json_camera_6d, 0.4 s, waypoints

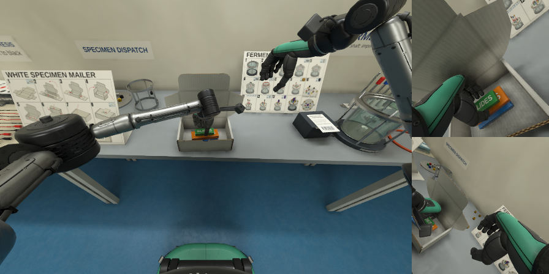R 203 -173 429, -8 57 82, -38 -78 50, 45, tips 15 17 124, 21 77 125, 4 78 125, -12 79 122, -27 80 109. L -1 -36 596, -8 68 73, 8 73 -68, 34, tips 15 -20 125, 21 -69 125, 4 -69 125, -12 -68 122, -28 -65 110. Base. Head 0 40. Camera 1296, 0 -68 -73
{"right": {"position": [0.203, -0.173, 0.429], "rotation": [-0.920, 0.272, -0.282, -0.382, -0.778, 0.499], "gripper": 0.045, "thumb": [0.015, 0.017, 0.124], "index": [0.021, 0.077, 0.125], "middle": [0.004, 0.078, 0.125], "ring": [-0.012, 0.079, 0.122], "little": [-0.027, 0.080, 0.109]}, "left": {"position": [-0.001, -0.036, 0.596], "rotation": [0.993, -0.006, 0.114, 0.082, 0.733, -0.676], "gripper": 0.034, "thumb": [0.015, -0.020, 0.125], "index": [0.021, -0.069, 0.125], "middle": [0.004, -0.069, 0.125], "ring": [-0.012, -0.068, 0.122], "little": [-0.028, -0.065, 0.110]}, "base": [0.000, 0.000, 0.000], "head": [0.000, 0.698]}

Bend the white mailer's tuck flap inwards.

{"right": {"position": [0.206, -0.155, 0.518], "rotation": [-0.889, 0.320, -0.327, -0.407, -0.879, 0.248], "gripper": 0.047, "thumb": [0.015, 0.016, 0.124], "index": [0.021, 0.078, 0.126], "middle": [0.004, 0.077, 0.125], "ring": [-0.012, 0.079, 0.122], "little": [-0.028, 0.081, 0.109]}, "left": {"position": [-0.001, -0.074, 0.549], "rotation": [0.993, -0.006, 0.114, 0.082, 0.739, -0.668], "gripper": 0.044, "thumb": [0.015, -0.017, 0.125], "index": [0.021, -0.076, 0.125], "middle": [0.004, -0.076, 0.125], "ring": [-0.012, -0.076, 0.122], "little": [-0.028, -0.079, 0.110]}, "base": [0.000, 0.000, 0.000], "head": [0.000, 0.697]}
